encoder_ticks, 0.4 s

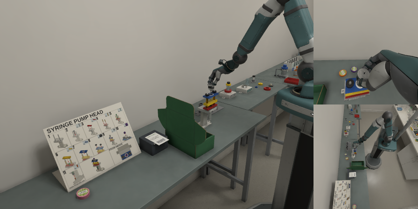R joints 77 20 132 -16 40, 207 -478 293, 43 -13 -89, -31 -95 -1, 27, tips 15 25 124, 21 67 125, 3 67 125. Torso joints 778. Base. Camera 1110 591 763, -41 -82 -39, -89 46 -4
2921,2271,3553,1870,2507,27,15,25,124,21,67,125,3,67,125,778,0,0,2048

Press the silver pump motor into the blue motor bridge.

2921,2335,3552,1807,2507,12,20,70,102,20,36,112,5,51,118,778,0,0,2048
